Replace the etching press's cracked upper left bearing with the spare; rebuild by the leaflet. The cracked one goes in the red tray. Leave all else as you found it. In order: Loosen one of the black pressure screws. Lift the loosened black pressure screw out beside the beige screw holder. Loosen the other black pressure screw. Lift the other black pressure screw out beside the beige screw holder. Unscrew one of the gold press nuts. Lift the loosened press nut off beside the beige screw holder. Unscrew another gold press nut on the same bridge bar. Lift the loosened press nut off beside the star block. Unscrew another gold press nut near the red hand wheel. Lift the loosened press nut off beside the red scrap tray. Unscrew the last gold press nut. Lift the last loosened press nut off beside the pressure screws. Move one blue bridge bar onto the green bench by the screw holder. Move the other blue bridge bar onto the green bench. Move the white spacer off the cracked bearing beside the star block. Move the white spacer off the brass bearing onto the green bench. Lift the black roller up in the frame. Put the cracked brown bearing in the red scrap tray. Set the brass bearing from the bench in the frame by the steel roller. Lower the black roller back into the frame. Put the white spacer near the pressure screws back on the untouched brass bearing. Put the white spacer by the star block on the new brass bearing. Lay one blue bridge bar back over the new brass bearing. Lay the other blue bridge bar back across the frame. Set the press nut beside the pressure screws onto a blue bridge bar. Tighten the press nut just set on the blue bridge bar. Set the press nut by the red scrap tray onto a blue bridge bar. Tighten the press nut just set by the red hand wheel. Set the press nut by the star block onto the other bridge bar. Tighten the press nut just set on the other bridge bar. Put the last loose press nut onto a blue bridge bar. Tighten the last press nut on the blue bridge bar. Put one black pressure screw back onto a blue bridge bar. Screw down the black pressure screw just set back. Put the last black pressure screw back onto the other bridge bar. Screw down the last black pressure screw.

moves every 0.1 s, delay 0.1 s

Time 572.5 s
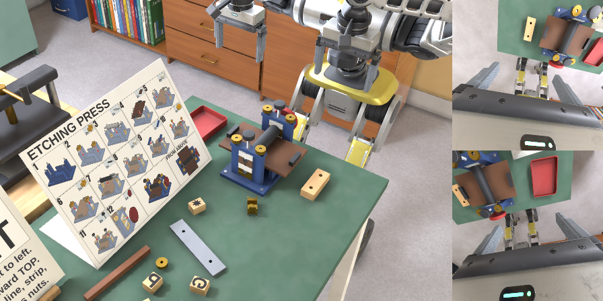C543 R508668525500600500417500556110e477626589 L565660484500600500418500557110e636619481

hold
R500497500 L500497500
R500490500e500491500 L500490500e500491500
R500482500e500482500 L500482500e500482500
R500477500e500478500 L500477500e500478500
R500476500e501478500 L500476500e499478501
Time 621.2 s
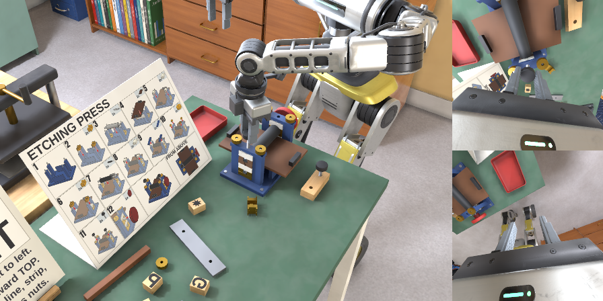C543 R495662552500600500434500575048e475616622 L513693473500600500571500429028e583625462

L500499500500441500500
L500500500500441500500
L500500500500440500500e498488506
L500500500500440500500
L500500500500441500500
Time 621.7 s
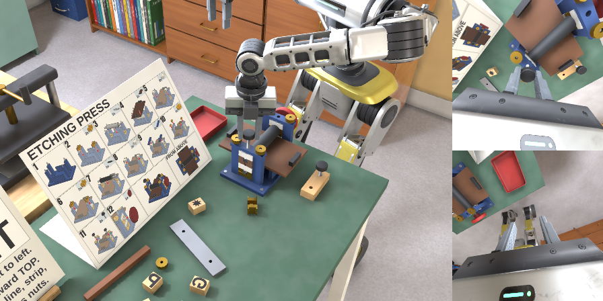C543 R495662552500600500434500575048e475616622 L513693473500600500595500532028e583620465

L500500500500441500500
L500500500500445500500
L500500500500465500500
hold
L500500500500498500500
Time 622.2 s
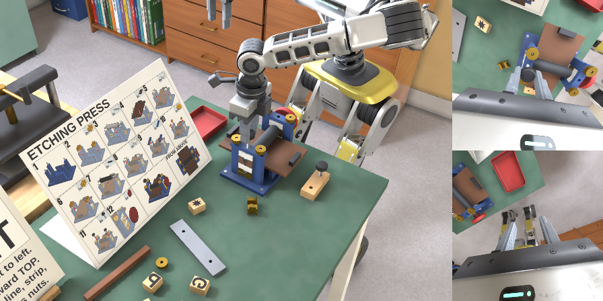C543 R495663552500600500434500575048e475616622 L513693473500600500547500588028e582616467

hold
hold
L500500500500525500510
L500500500500550500509
L500500500500559500500
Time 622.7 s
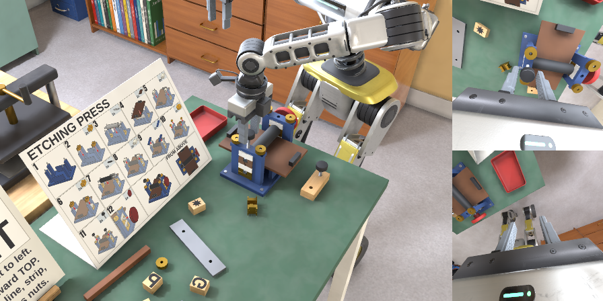C543 R495662552500600500434500575048e475616622 L513693473500600500582500557037e582618465

L500500500500559500500e502508495
L500500500500559500500
L500500500500560500500
L500500500500560500500
L500500500500559500500
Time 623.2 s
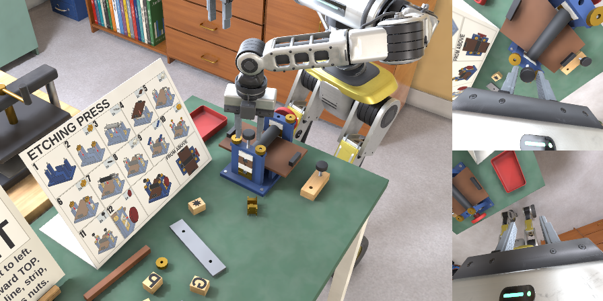C543 R495662552500600500434500575048e475616622 L513693473500600500592500461037e583624462

L500500500500559501500
L500500500500560501500e502506497
L500500500500560500500
L500500500499560500500
L500500500500559500500
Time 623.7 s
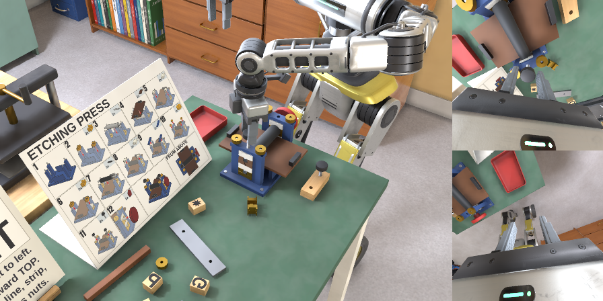C543 R495662552500600500434500575048e475616622 L513693473500600500505500400037e584628461

L500500500500559500500
L500500500500559500500e501505498
L501501500500560500500
L500500500500560500500
L500500500500559500500
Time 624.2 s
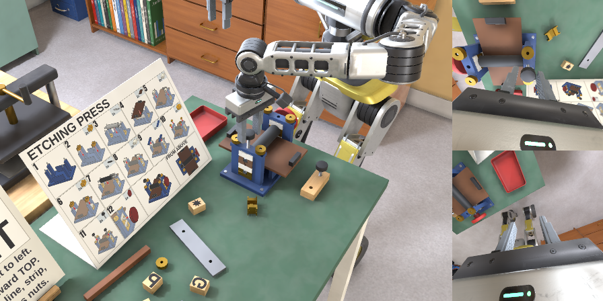C543 R495662552500600500434500575048e475616622 L513693473500600500412500452037e584632459

L500500500500559500500e500504499
L500500500500560500500
L500500500500560500500
L500500500500559500500
L500500500500559500500
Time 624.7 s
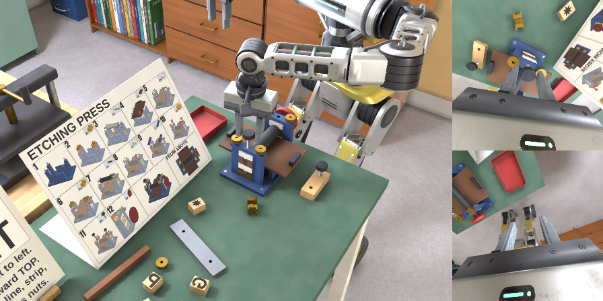C543 R495662552500600500434500575048e475616622 L513693473500600500425500566037e584635458

L500500500500552500463e500501500
L500500500500510500500
L500500500500465500500
L500500500500445500500
L500500500500441500500
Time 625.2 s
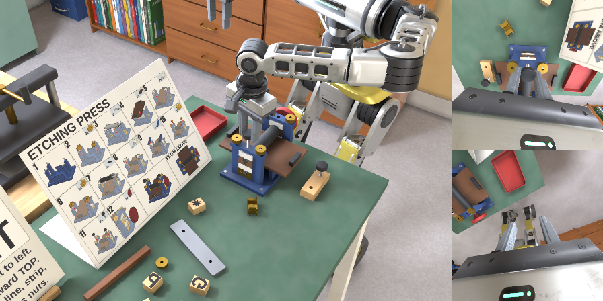C543 R495662552500600500434500575048e475616622 L513693473500600500410500544028e584635459

L500500499500440500500
L500500499500440500500e499492502
L500500499500440500500
L500500499500441500500
L501500499500441500500
